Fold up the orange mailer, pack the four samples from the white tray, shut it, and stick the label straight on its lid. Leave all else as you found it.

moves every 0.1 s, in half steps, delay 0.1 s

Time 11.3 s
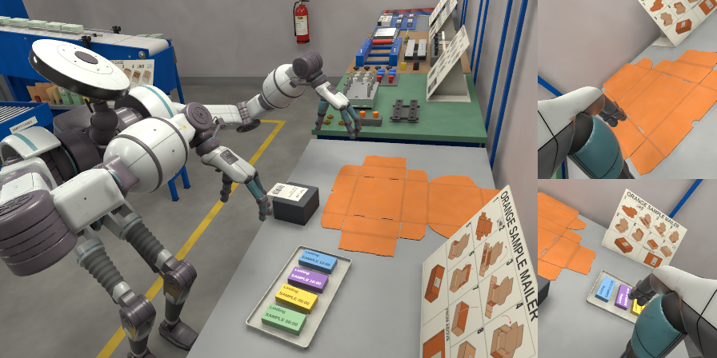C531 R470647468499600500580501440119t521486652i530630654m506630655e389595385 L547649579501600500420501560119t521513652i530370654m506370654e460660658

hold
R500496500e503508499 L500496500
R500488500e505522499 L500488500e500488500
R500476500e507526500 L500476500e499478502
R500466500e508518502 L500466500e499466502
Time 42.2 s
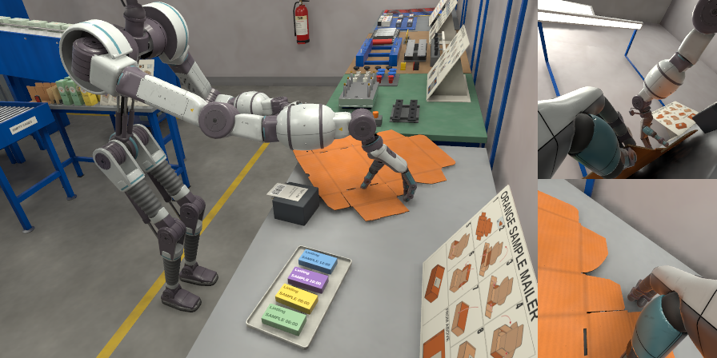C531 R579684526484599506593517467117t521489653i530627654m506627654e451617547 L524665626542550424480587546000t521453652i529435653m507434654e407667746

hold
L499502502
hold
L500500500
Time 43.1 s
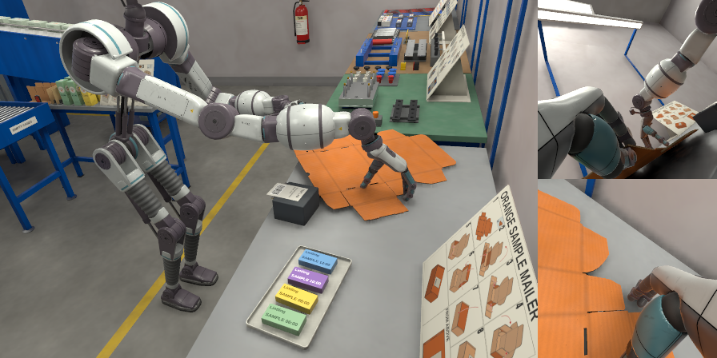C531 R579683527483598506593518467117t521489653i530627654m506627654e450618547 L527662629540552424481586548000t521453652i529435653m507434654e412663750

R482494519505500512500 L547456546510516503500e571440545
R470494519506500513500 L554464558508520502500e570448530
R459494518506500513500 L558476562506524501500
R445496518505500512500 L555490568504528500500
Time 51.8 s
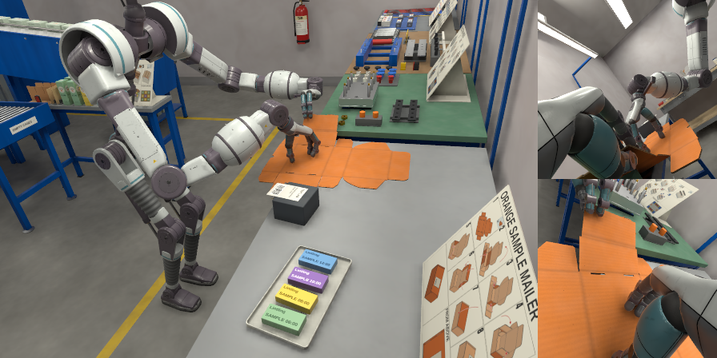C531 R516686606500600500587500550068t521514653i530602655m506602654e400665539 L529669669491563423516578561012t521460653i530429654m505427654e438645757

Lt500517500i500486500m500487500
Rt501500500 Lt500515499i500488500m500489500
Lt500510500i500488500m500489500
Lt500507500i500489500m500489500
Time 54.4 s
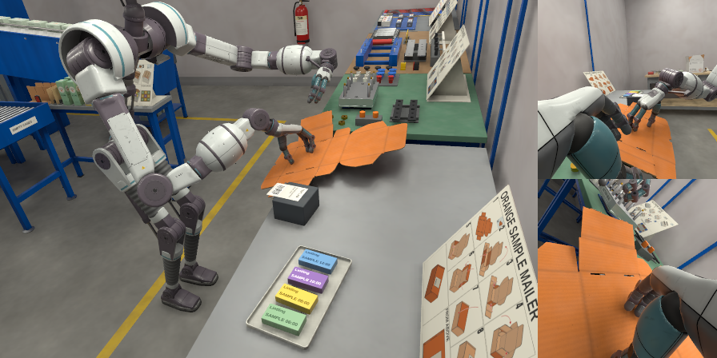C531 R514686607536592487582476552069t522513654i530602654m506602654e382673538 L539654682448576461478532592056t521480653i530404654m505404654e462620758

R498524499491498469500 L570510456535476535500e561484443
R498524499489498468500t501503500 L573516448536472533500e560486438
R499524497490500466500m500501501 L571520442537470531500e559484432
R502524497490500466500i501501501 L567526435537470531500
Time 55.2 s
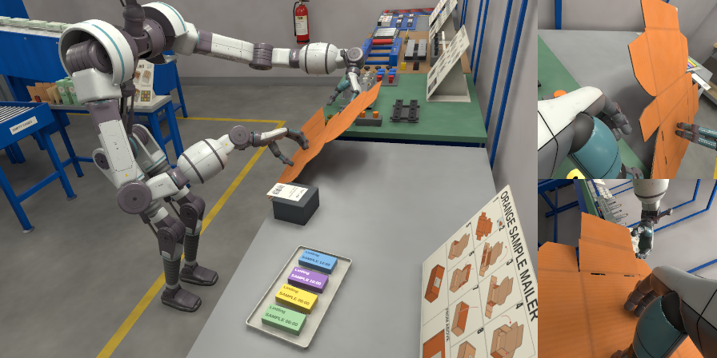C531 R511686608569568476567453558069t521513653i530603655m506603655e361681547 L562659659425561473446468578056t521480653i530404654m505404654e484614730

Rm500501500
hold
hold
hold
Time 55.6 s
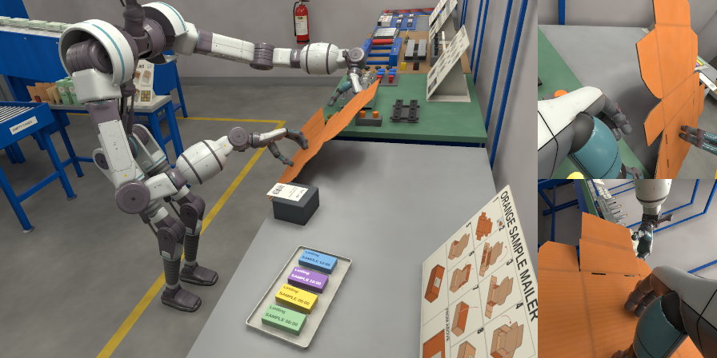C531 R511686608570567475566452558069t521513653i530603655m506603655e360681548 L562660659426561473445468577056t521480653i530404654m505404654e484615731

Ri501500500 L504506500
L507508500
L508510498
Rm501500500
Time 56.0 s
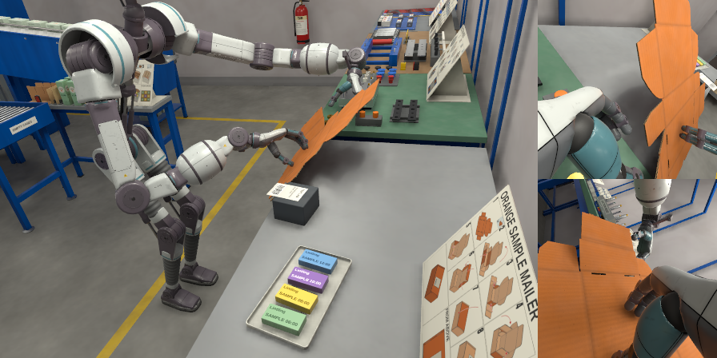C531 R511686608570567475566452558069t521513653i530603655m506603655e360681548 L563660659426561473445468577056t521480653i530404654m505404654e484615730

Rt502504501 L505506499
hold
Rt503504500
Ri500499500
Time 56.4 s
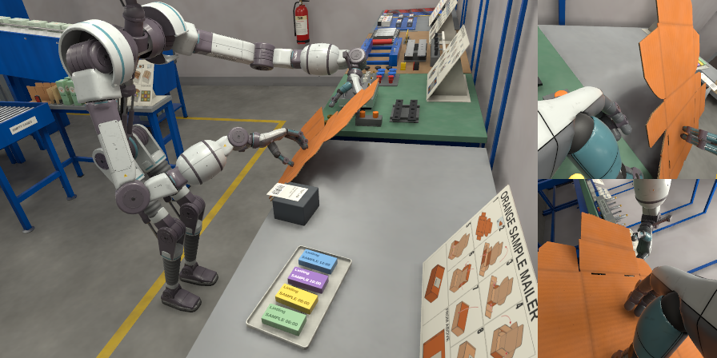C531 R511686608570567475566452558069t521513654i530603655m506603654e360681548 L563660659426562473445468577056t521480653i530404654m505404654e484615730

Rm499500500 L502506497501496503500t500497500i500502500m501503500
L497506493502488508500t501496500m501501500
L492506490503482511500t500499500i500500501
L490506489505480512500t500499500i500501500m500501500
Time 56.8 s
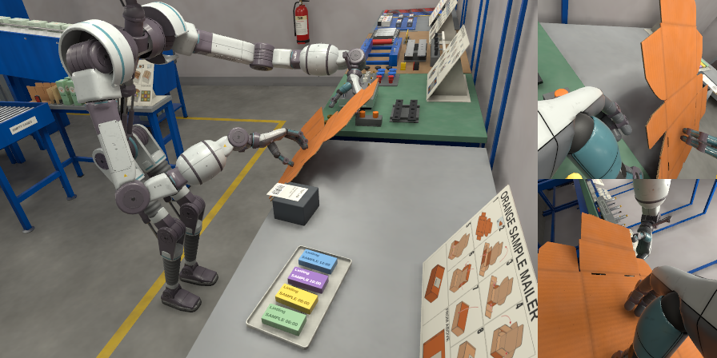C531 R511686608570567475566452558069t521513653i530603655m506603654e360681548 L562661658425559469442465574052t521478653i530406654m506405654e482616733

Rt503504501 L485508477503478511500t500493499i500505499m500503499
L475510448500476512500t500499500i500502500m500502500e473516533
L464510423496474514500e468522530
Rm500500501 L457512412495470513500e466528531
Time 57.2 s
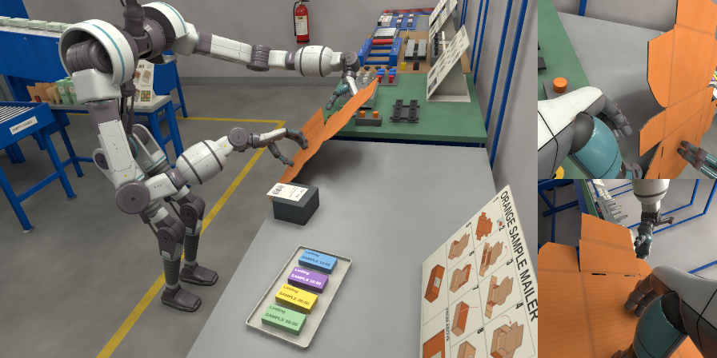C531 R511686609570567475566452558069t521513653i530603655m506602654e360681548 L557661650427553458434459563047t521475653i530408655m506407654e477619739

Rt504504500 L458512414493472512500e466528526
L458514417492478509500e473528514
R517518491502500504500t504504500 L467514430492484505500e481524505
R520516491505500512500t504505500i501498500e529488475 L483512455492492498500e486518504
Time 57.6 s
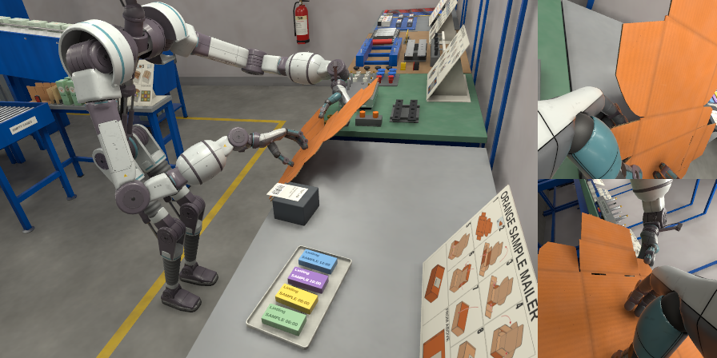C531 R511686609570567475566453558069t521513653i530603655m506602654e361681547 L547662631432546443427456552049t521477653i530407655m506407654e472625742

R521514489508500518500 L499512478493498491500
R522514490511500525500 L511520490494500487500
R522514490512500530500 L516528493493500484500
R522516490513500533500i500499500 L517532494492500482500
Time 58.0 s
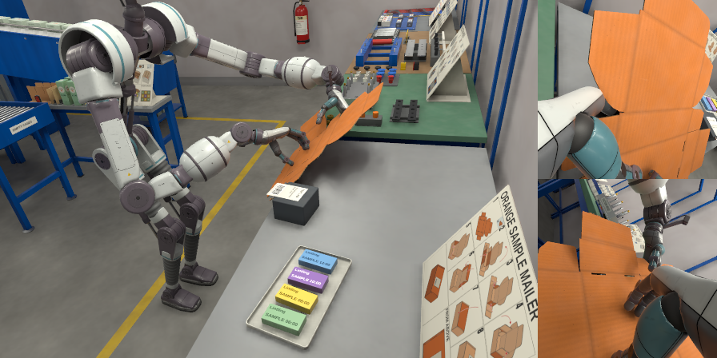C531 R512686608559578479573460556069t521513653i530602654m506602654e372677541 L547665626436548439423464553049t521477653i530407655m506407654e470628742

R522516490514500536500m500500501 L515534495492500479500
R521518489513502538500 L509534496493500477500i500500499
R521518489512502539500m500501501 L507536497493498477500
R518520490513502540500i499501500 L507536497493498477500
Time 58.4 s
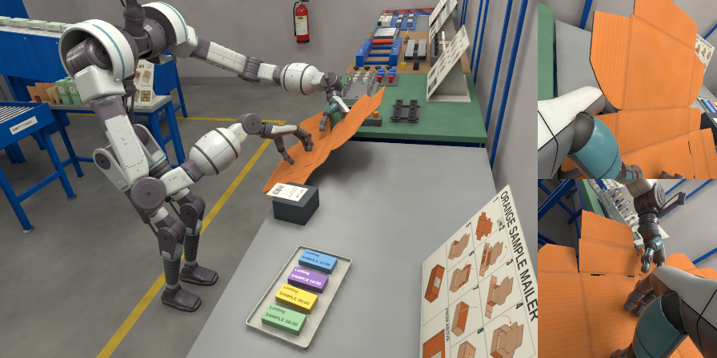C531 R514686608538592488581473553066t523514653i530601654m506601654e384672537 L549672626444553437419479554049t521477653i529407654m506407654e466633741

R516520489513502540500m500502502 L502538497493500477500i501500500
R515522490511502537500t500503500m500502502 L498538499491500476500
R514520492510502534500m500502502 L496536500492500474500
R511520493509502531500i500501500m500503502 L493532500492500474500
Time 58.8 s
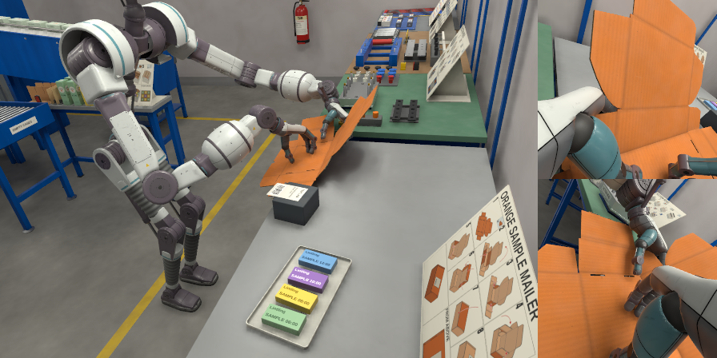C531 R515686607514599496585490551066t524515653i530601654m506601654e396667537 L550680626453558433416496555050t521477653i530406654m506407654e461640741

R509520493506502525500t499502500i500502501 L491526499490500473500i500501501e465528507
Rm499504502 L490514497492500474500
Rt498502500 L491506495493500477500
R500518496500502504500t499499500m499506502 L491504495492500479500i500502500
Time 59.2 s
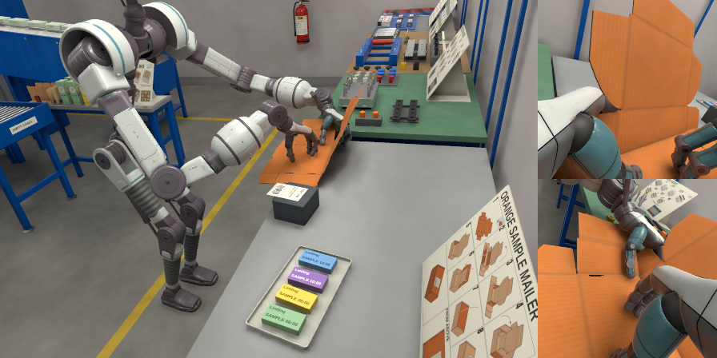C531 R516686607503600501586497551063t523516653i530600655m507600654e399665538 L550683626464561430417513555049t522477653i530406655m506407654e455644742

Rt499498500i500504500m499506502 L493506496491500480500
Rt499497500m499507502 Lt498501500
Rt499497500
Rt499496500i501502500m499508502 Lt496501500
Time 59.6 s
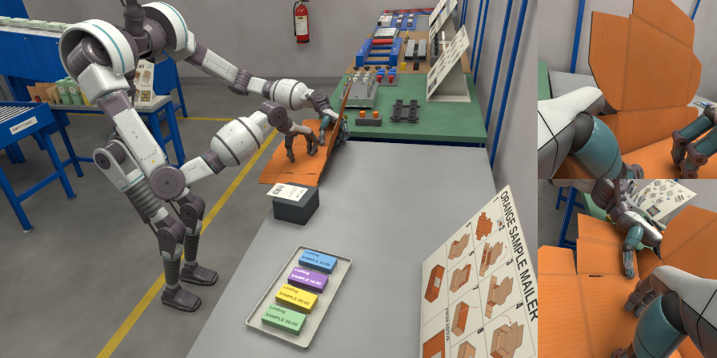C531 R516686607502600501586497551065t522516653i529603655m506600654e399665538 L549683626469563429419522555049t524477653i530407655m506407654e453646742

hold
Rt499496500m499509502 L495510497496496495500
Rt499496500 L487512499496494495500t495501500
Rt499495500m499510502 L482518499495492497500i500500499
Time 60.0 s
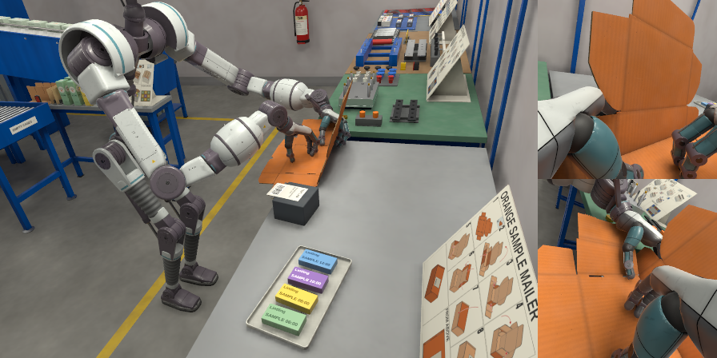C531 R516686607502600501586498550066t522515653i530604655m506600654e399665538 L549683626470563429419522554048t523476653i530407655m506407654e452646744

Ri500500499 L482524499t495504500
R502518497m499509502 L487528499t495506501i500502499
Rt499495500i500499500 L490530497t495508501
R503510495499498502500 L490532497t494510501i500504500
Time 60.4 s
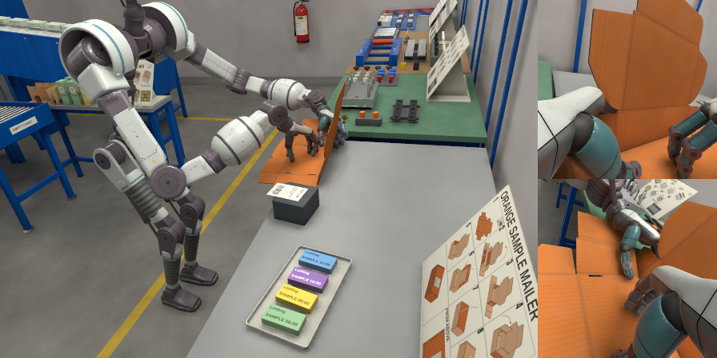C531 R516686607501600501586499550068t522515653i530603654m505604655e400665538 L547684626471564429418522553045t523471652i530405654m506407654e451645745

R502488492499496502500 Lt493511501
R502474492500496500500m500504501 Lt492513501i500505500
R505478496t500502500m501497499 L490530494t491514501
R503492499i500499500m501494498 Lt490514501
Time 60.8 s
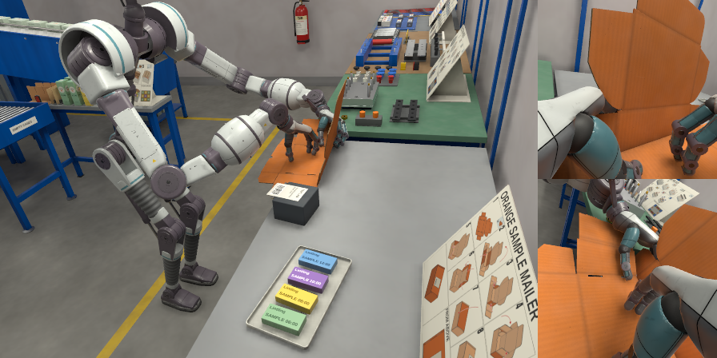C531 R515683606501600500585499552075t521510653i530603655m505609656e401664536 L547684627472565429418521553044t525472652i530406655m506407654e451645746

Rt501503500m501494498 Lt489515501
Lt488517501
Li499504500
Lt487518501
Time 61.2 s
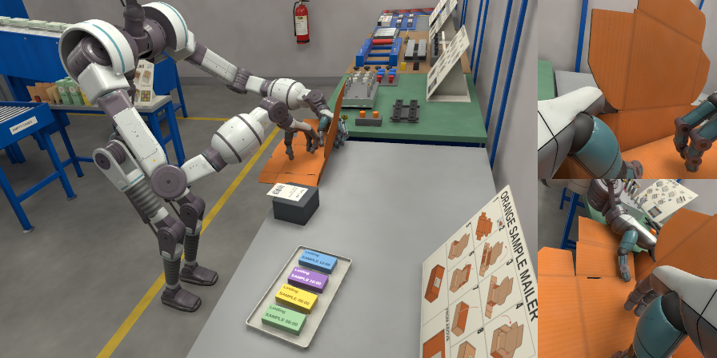C531 R515682606501600500585499552069t521513653i530602655m506603654e401664536 L547684627472565429417521552045t525472653i530407655m506407654e451645746

R504502500 Lt486519500
Lt486520500
Lt485521500
Lt484522500
Li501503499
Lt483523499
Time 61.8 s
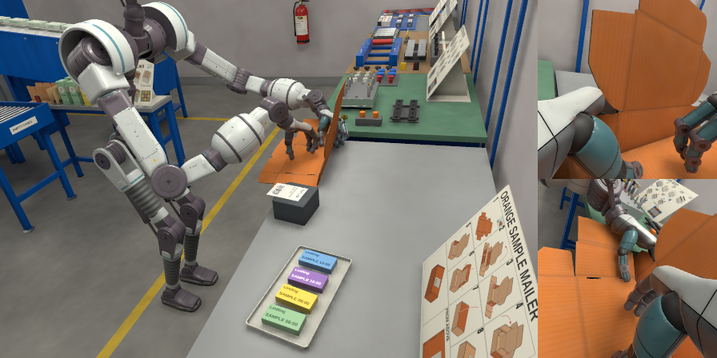C531 R516682606501600500585499552069t521513653i530602655m506603654e401664536 L548684627472564429417521552045t524473653i529408655m506407654e451645745

Re498508515 Lt483524499
Re491524543 Lt482525498
Re486534564 Li500502500
R503502502e488536572 Lt481526498
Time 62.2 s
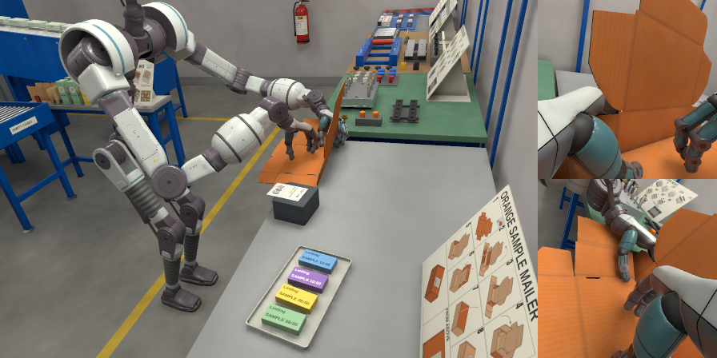C531 R516682606501600501585499552069t521513653i530602655m506603654e399668544 L548684627472564429417521552045t524474653i530408654m506407654e451645745

Re488532574 Lt480526498i500501500
Re489528577
R502502501e492518556 Lt479527497i501500500
Re499508525
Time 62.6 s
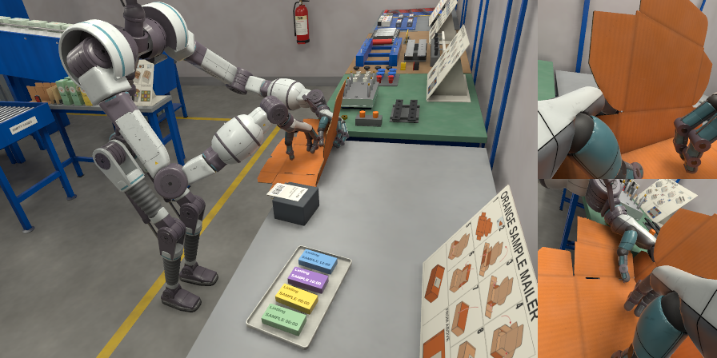C531 R516682606501600501585498552069t521513653i530602655m506603654e397674559 L548684626472564428417521551046t524475653i530409654m506407654e451645745

Lt479527497i500499500
Lt491511500i500502500
Lt497498499i499506499m500503499
Lt498490498i499510498m500505499
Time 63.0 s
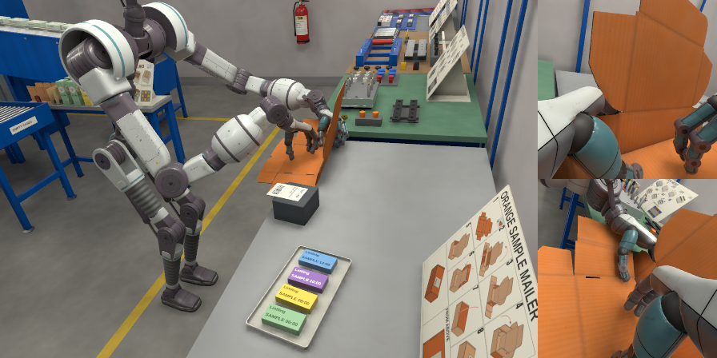C531 R516682606501600500585499552069t521513653i530602655m506603654e397674559 L547684626472564429417521552046t524474653i530409654m506407654e451645746

Lt498489498i500511498m500505499
R485496502504496498500t500503500i500497500m500497500e485500482 L490526494487500495500t496494500i500508499
R444484511508490491500t500506500i500493500m500494500e450512466 L491522495485500491500t496502501i500506500
R409484520511484486500t500509500i500491500m500491500e413526470 L491520495481498489500m499502501
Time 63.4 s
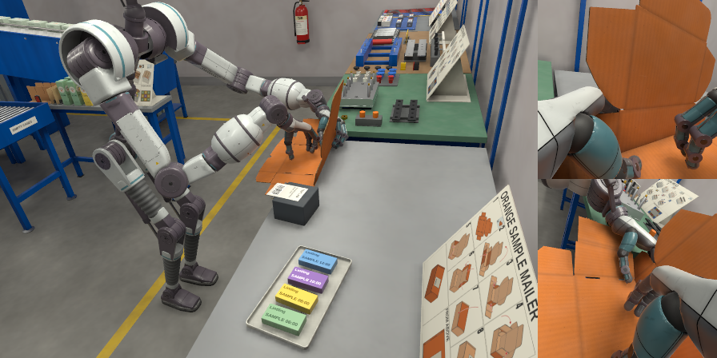C531 R513681606503600502584497554065t522515653i530600655m506601654e392675556 L547685627473567431418522553033t526465651i530412654m506412653e451645746

R396498531514484485500t500510500i500494500m500490500 L490518497481498489500t495507501i500503500m500500501
R394508537516484484500t500503500i500495500m500496500 L491518495479498488500i500502500
R393514539516484484500t500502500i500496500m500496500 L493518496480498486500t494508502i500501500m500499500
R396520538517484482500t500503500 L493520496481498489500t494508502
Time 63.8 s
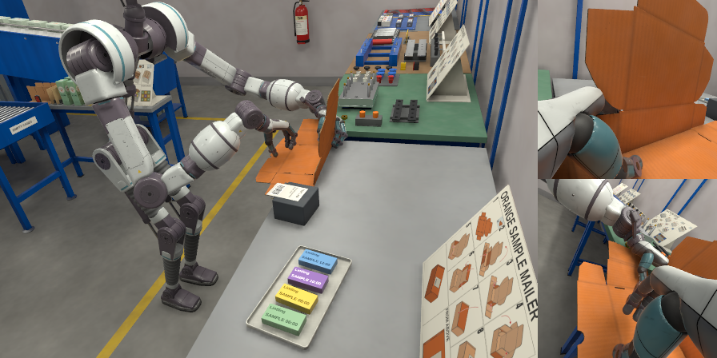C531 R491680614515598513576480563048t522523653i530592655m506592654e367682552 L547685627477567429421529554033t528466651i530413655m506413654e449647745

R400530539520484477500t500499500i500499500m500501500e354510495 L493520496t493509502
R420552536528486472500t500504499i500496499m500499500
R456578527536492468500t500501500i500499500m500499500 Lt493509501
R485588517537498466500t500502500i500499500m499500500 Li501500500m500499500
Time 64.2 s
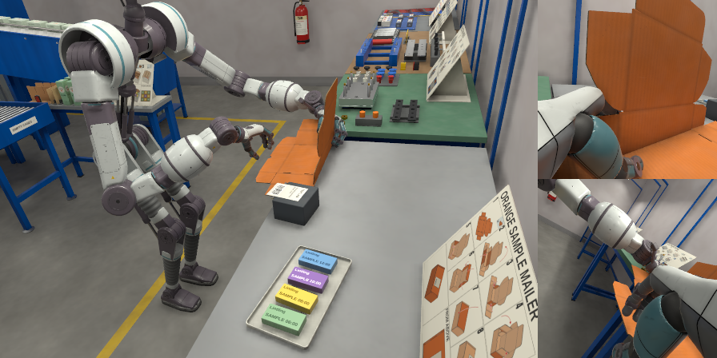C531 R473687623531590532563456564043t522526653i530588654m506590654e338682550 L547684627479567429422532553034t528467652i530413655m506412654e448648745

R499578509531500472500t500506500i500496500m500498500
R504566505525502478500t499500500i499500500m500500501e473490479
R504562505521502480500t500499500i500502500e474504524 L493522496483498497500
R508564507521500480500e473520581 Li499500500
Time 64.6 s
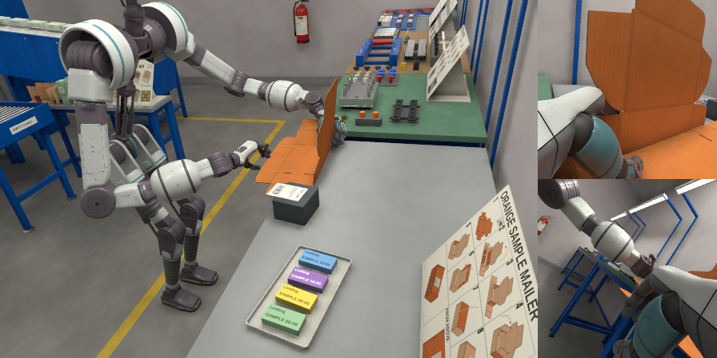C531 R472701625547573549551432552039t521528653i530587654m506589655e329680548 L547684627479567429422532553035t528467652i530412655m506411654e448648745

R516564505523500477500e486528617 L493522496483498497500
R520566505526500476500m500500499
R539556497520502482500
R575532484511502490500 Lt493507502i500502500m500502501
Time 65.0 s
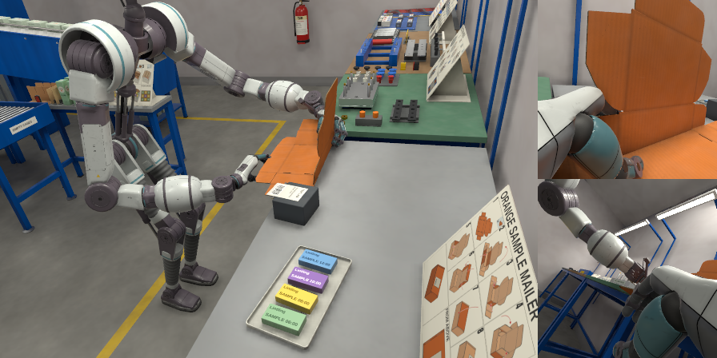C531 R476714626558554561538416538042t522527653i530589654m506589654e331685571 L547684627479567429422533553035t528467652i530412655m506411654e448648745

R578498479501500498500
R535458488494500506500e525496454 Lm500501500
R493434500488498512500 Lt493507501
R481420505483498518500
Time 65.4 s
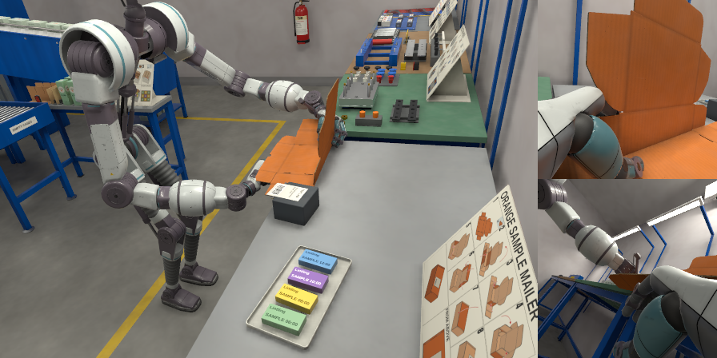C531 R487710623559554561538416538042t522527653i530589654m506590654e338685565 L548684627479567429422532553035t529468652i529413655m506413655e448648745

R486420504481496521500
R497426501480494523500e536468380
R507432497479492524500m500500501e548478426
R521430492476492528500e570486456
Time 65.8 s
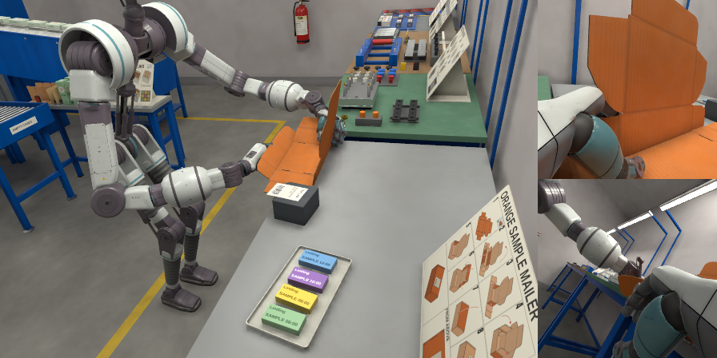C531 R484695624547570554548429551041t522527653i530589654m506588654e344680542 L547684627478567429422532554035t530469652i529413655m506412654e448648745

R539430488476492532500e603482456
R557436483473494538500m499503500
R566444479471498541500m499503500
R569456482471506545500m499504500
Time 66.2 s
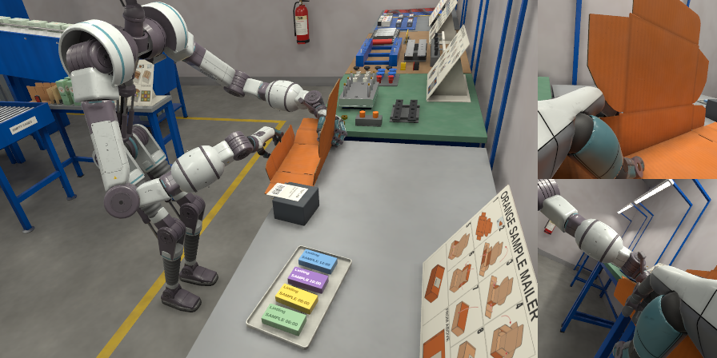C531 R491682620525588541560453565041t522527653i530589654m506587654e369675535 L547684627479567429422533553035t529468652i529413655m506412654e448648745

R569468485472516546500
R556484489479518536500m499505500
R535496493487512522500m499504501
R504502498499500502500
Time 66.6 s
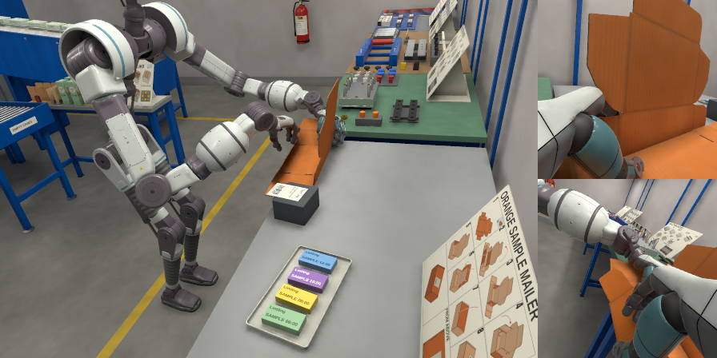C531 R501676617502597524575483564042t522527653i530589654m506589654e391669537 L547684627480567429422533553035t528468652i529413655m506412654e448648745

R477502500507492483500
R446506482508502486500m499502501
R425506453504518500500
R414508437501528510500m499499500
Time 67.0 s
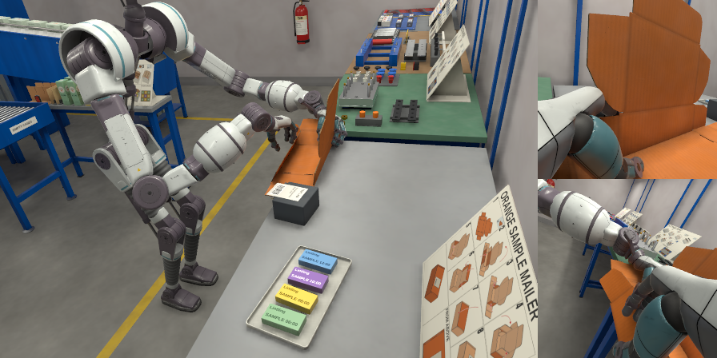C531 R494676614508596528575476562044t522527653i530589654m505592655e376672533 L547684627480567429422533553035t528468652i530413655m506412654e448648746

R413508435500532512500e388512480
R420510434505538512500m500499499e383512493
R433512432511544513500m501499499e380512506
R450514435517548510500m501499499
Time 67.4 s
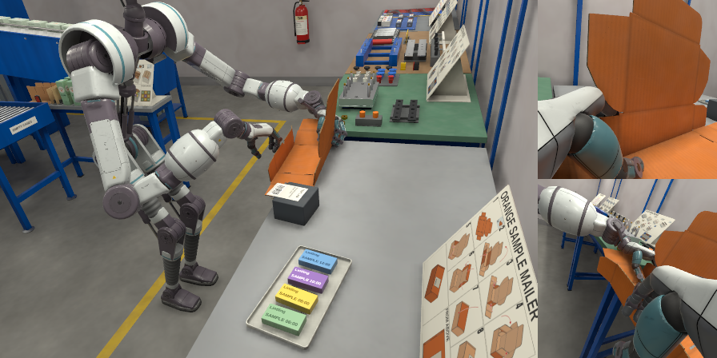C531 R476677600509595529590480540043t522527653i530589654m505591655e351675531 L547684627480567428422533553035t528468652i530413655m506412654e448648745

R466516440519550507500
R475520444520552505500m500499500
R481524442521554503500
R496534440520552498500
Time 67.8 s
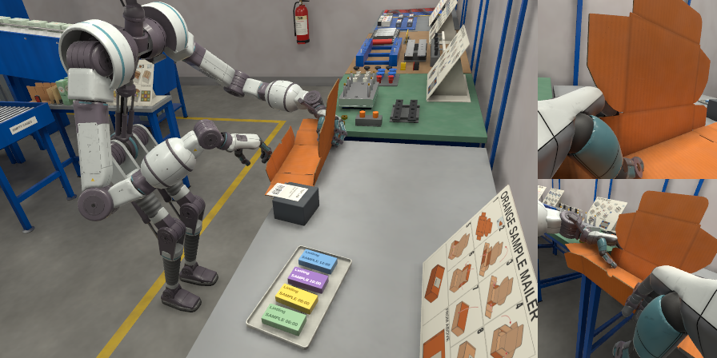C531 R469679588517590539598481501042t522527653i530589654m506589654e329678542 L547684627480567428422533553035t528468652i530413655m506412654e447648746

R511542439518550492500
R511536458513536494500
R506522482m500501501
hold
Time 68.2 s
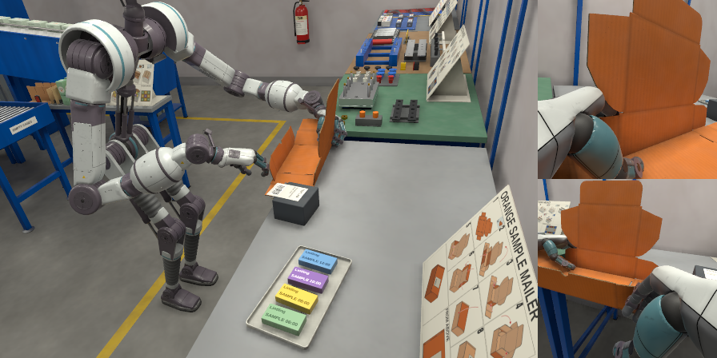C531 R470685578533584543593479469042t522527653i530589654m506589654e319680556 L547684627480567428422533553035t528468652i530413655m506412654e448648745

R503504499
hold
hold
hold
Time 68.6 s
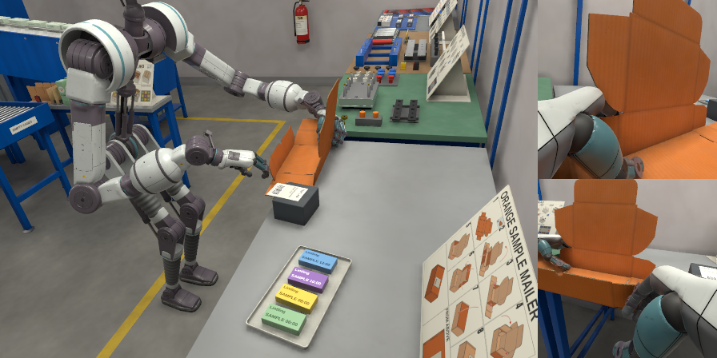C531 R470685577533584542593479469042t522527653i530589654m506589655e319680556 L547684627480567428421533552035t528468652i530413655m506412654e447648746

R531484495503502507500t500502500i500498500m500496499
R558466492506502513500t500504500i500496500m500494499
R572468501511500509500i500496500m500494499
R569484513516498500500t500504500i500496500m500495500
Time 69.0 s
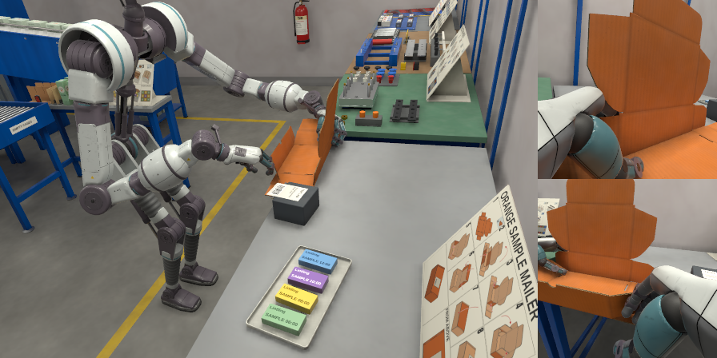C531 R480680577529584546593485468034t522530653i530584654m506584654e333683555 L547684627480567428421533552035t528469652i530413655m506412654e447648746

R562492530520498493500i500496500m500496500
R553494541523498493500t500503500i500497500m500496500e537510531
R533500550523496493500t499503500i500498501m500496500e515510537
R514508550521496492500t499500500i500497500m500496500e495506532
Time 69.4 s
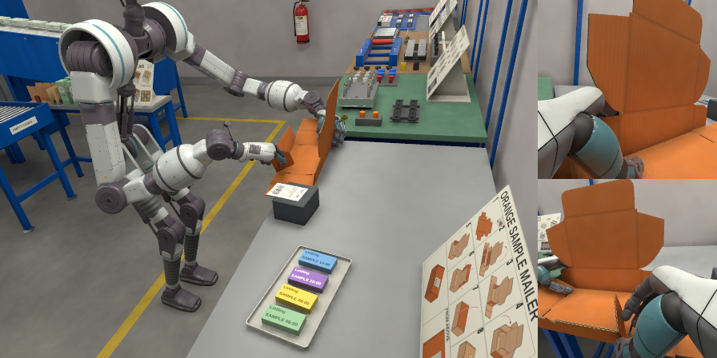C531 R490678585531574559594486468026t521532653i530580654m506579654e342684560 L547684627480567428421533552035t528469652i530413655m506412654e447648746

R507508544513498494500t500499500i500502500m500496500e489502507
R507506532507500497500m500496500e495496481
R506504517m500496500e500496481
R503504507t501505500i500498500m500500499e500498493
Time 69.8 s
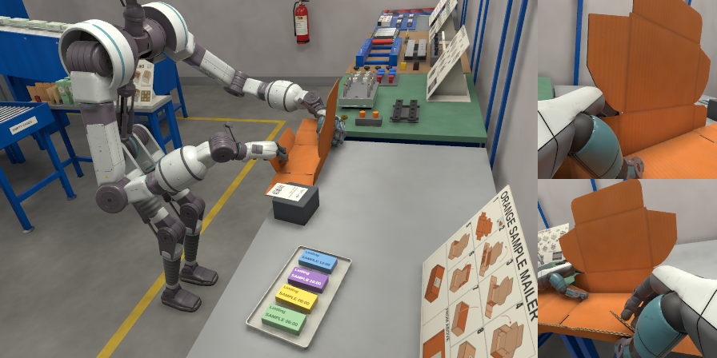C531 R491679592533569564593486467026t521531653i530581654m506574654e341684559 L547684627480567428421533552035t528469652i530413655m506412654e447648746

R502502504t501512498i500493499m500499499
hold
R503502502i500495499m500497499
R503502502t501508498i500494498m500495498
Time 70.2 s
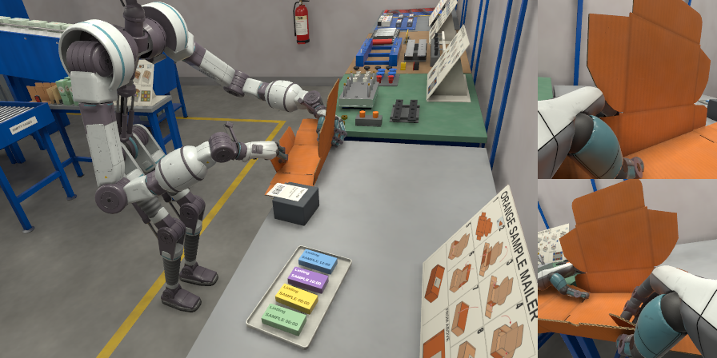C531 R491679593533569564593485467015t521539652i530575654m506573653e340684559 L547684627480567428421533552035t528469652i530413655m506412654e447648746

R503502502t501509498i500494498m500494498
Rt501509498
R503502502t501509498i500496499m500495499
Rt501505499
